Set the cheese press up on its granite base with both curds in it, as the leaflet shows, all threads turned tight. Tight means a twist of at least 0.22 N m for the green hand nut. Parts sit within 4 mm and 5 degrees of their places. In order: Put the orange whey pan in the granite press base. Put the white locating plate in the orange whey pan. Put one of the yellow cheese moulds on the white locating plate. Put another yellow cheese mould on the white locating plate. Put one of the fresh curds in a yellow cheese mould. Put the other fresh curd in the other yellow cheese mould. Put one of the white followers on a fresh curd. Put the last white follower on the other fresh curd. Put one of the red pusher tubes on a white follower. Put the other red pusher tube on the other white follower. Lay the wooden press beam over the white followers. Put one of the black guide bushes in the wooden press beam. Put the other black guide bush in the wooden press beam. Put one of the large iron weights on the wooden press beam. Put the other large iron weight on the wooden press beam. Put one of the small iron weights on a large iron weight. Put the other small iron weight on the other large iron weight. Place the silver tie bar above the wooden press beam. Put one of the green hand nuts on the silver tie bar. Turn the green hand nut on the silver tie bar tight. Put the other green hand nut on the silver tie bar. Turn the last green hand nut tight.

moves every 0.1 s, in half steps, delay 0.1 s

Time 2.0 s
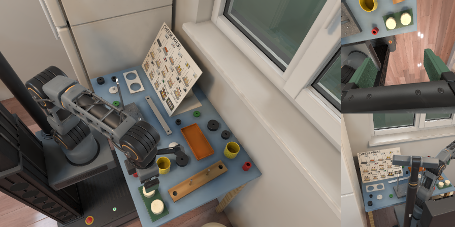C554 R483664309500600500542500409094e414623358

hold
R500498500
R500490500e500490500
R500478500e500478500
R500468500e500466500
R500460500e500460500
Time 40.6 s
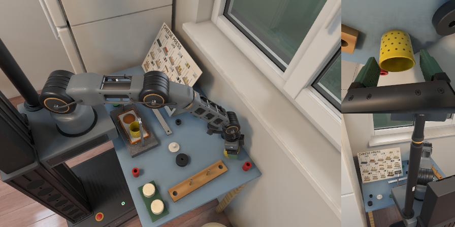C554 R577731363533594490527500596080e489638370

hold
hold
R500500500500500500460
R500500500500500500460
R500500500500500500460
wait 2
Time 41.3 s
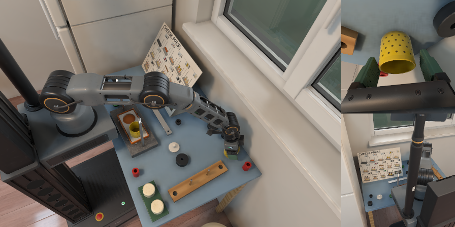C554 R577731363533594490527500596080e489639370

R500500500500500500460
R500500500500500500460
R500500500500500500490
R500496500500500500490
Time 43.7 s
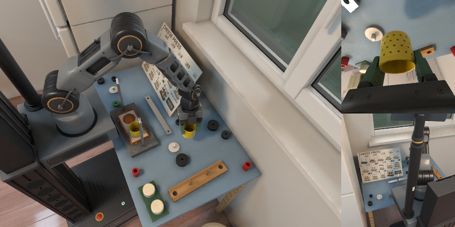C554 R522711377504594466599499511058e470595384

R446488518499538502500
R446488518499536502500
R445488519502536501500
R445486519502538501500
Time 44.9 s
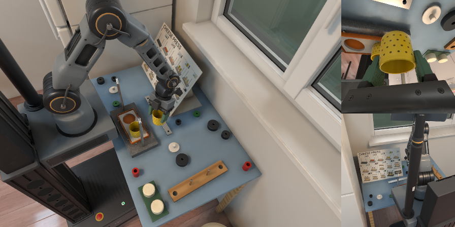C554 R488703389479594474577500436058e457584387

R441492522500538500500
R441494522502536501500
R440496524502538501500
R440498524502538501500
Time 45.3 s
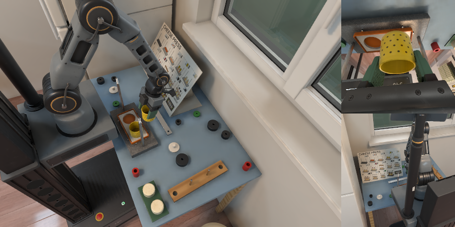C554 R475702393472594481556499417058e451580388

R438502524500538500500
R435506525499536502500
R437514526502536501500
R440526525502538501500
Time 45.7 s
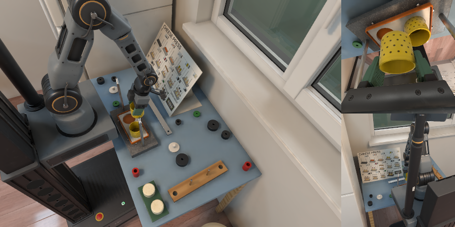C554 R462702399468594489531499405058e447578389

R448542523502538501500
R460554518502534501500
R478552510500528500500
R488542505500520500500
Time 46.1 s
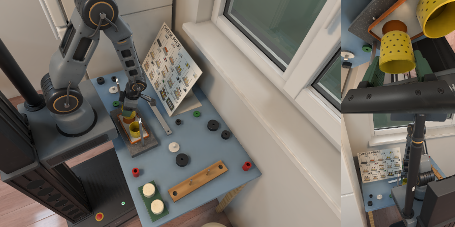C554 R451713403466594498503499400058e452583395

R496522502
hold
hold
hold
R501512498500502500500
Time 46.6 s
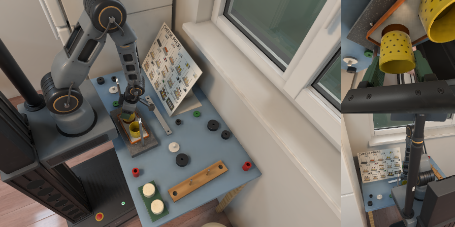C554 R451716404466594500499500400058e455585396

R501522498
R500524500
R500518500
R500514500
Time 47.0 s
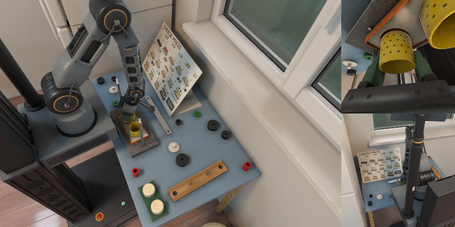C554 R451719403466594500498500400058e458588398

R500512500
R502508501501500498500
hold
hold
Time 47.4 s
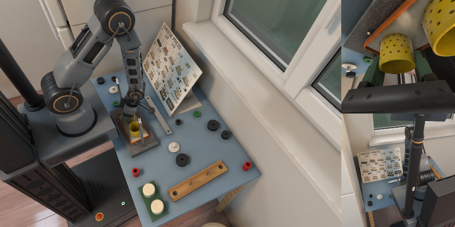C554 R451722403466594501498500400058e460590399

R498500499500500500513
hold
R500500500
hold
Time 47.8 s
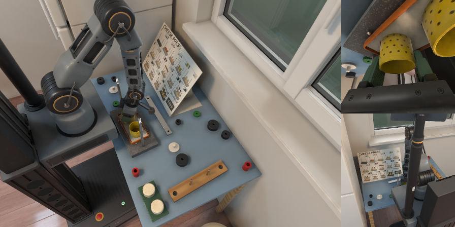C554 R450722403466594501498500400062e460590399

R500496500
R500478500
R500456500
R508434498
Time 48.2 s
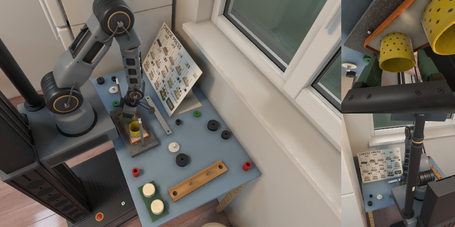C554 R451719403466594501498500400071e456586397

R518420492
R534412485
R545408477
R553410472
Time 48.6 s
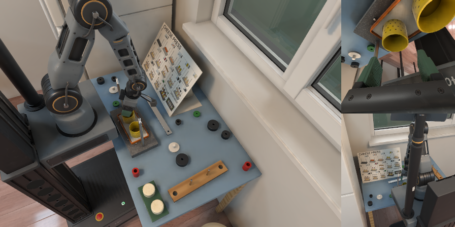C554 R454704402467594501498500400071e445577389

R557414465
R557420457
R557424448
R558430439
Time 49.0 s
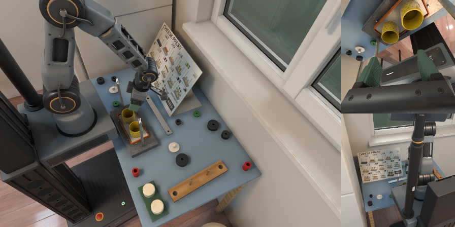C554 R466686395467594501498500400071e434571379

R556438430
R551450419
R544464410499502502500
R538480402499506502500
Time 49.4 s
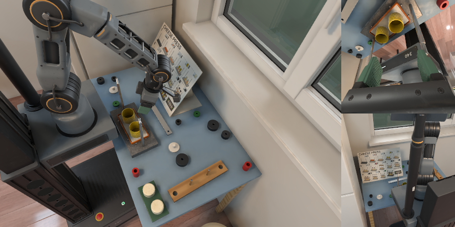C554 R477672380467594501498501400071e430569374

R531498398498508499500
R521516395498508499500
R513530397500508500500
R505546402500508500500
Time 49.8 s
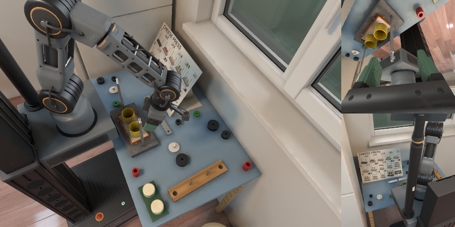C554 R484672356466594503492500400071e437572366

R500556408498510499500
R495566412497510501500
R492572417497510501500
R490582425498510499500
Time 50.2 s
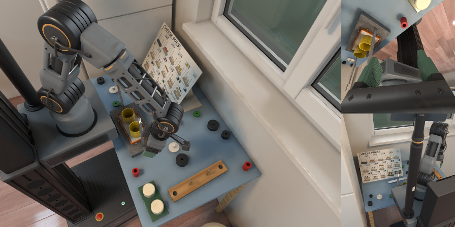C554 R484682339466594505485500401071e444576359

R488588433500510500500
R487592442500508500500
R488596449498508499500
R488600461498508499500
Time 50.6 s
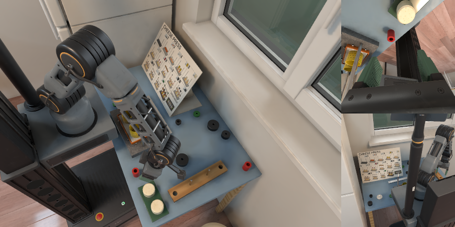C554 R481700325466594508478500402071e454585347

R491598472498508499500
R494582483
R498558492500504500500
R499530497
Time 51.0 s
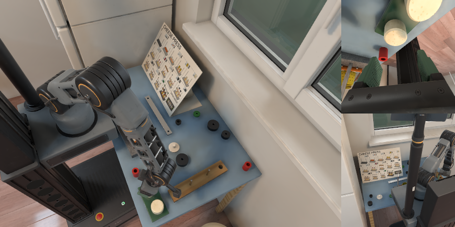C554 R479719318467594509473500404071e462598337

R500512500
hold
hold
R501516503
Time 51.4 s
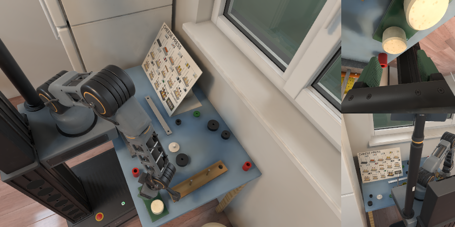C554 R479723318467594510472500404071e463601335

R500532504499500497500
R500536504
R499528502
R500516500500498500500
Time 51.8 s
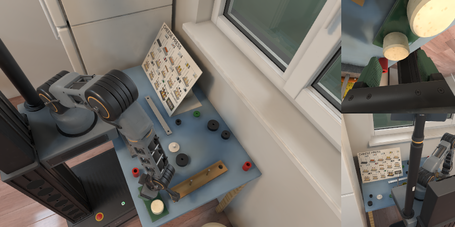C554 R479729319468594509472500404071e465604334

hold
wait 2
R500500500500500500497
hold
hold
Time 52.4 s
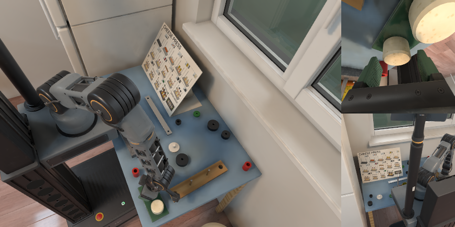C554 R479731319468594509473500404071e466606334

hold
R500500500500500500497
hold
R500500500500500500497
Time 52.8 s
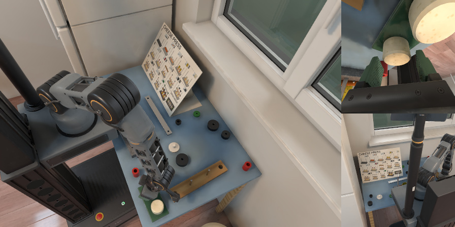C554 R479731319468594509473500404066e466606334

hold
R500498500500500500497
hold
R500500500500500500497
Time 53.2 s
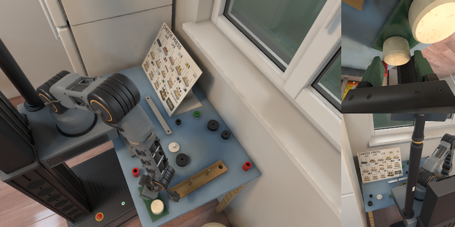C554 R479730319468594509473500404060e466606334

hold
R500500500500500500497
hold
R500500500500500500497
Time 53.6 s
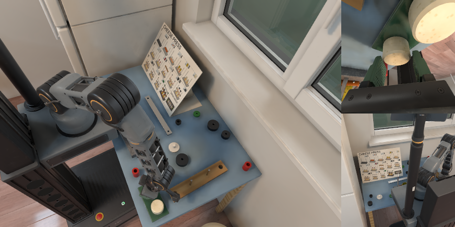C554 R479731319468594509473500404054e466606334

hold
R500500500500500500497
hold
R500500500500500500497
hold
R499488502
R499470502
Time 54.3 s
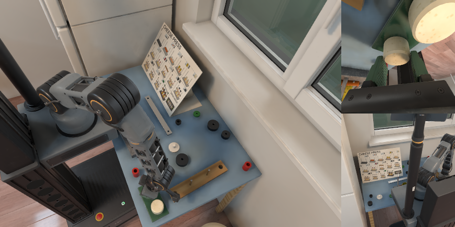C554 R479731319468594509473500404049e466606334

R502446508500498500497
R505424519500494500500
R508418539500492500500
R510424559500492500500
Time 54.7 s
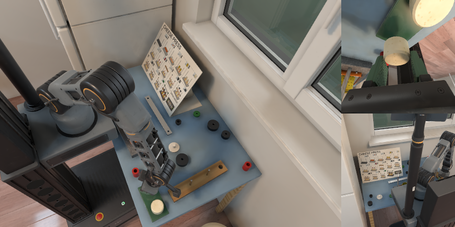C554 R480720321468594508475500403048e462597338

R512436576502490501500
R513448586502490501500
R515458591500490500500
R513466595500488500500
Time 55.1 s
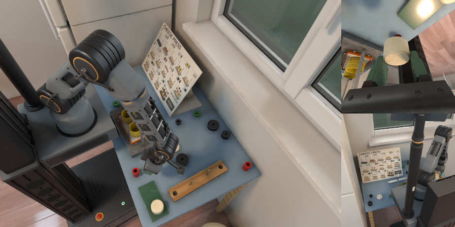C554 R482706336467594506482500402047e457586351

R513472599502488501500
R510478600502490501500
R506482602502490501500
R502486602500490500500
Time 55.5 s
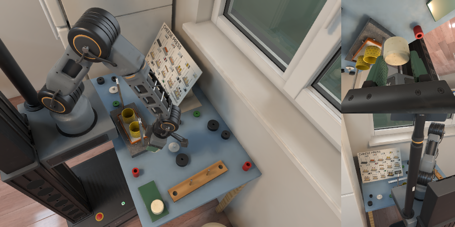C554 R485699359466594503491500400047e454581366

R499488603500490500500
R493492602502492501500
R481494598503494499500
R466498589
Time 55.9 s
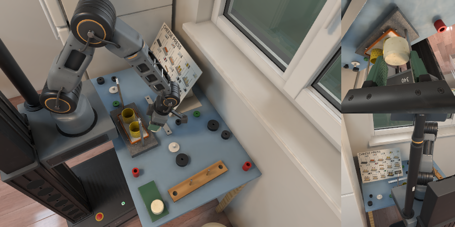C554 R484696380466594500498499400047e452579377

R449502565
R437506531
R429516496
R428528466
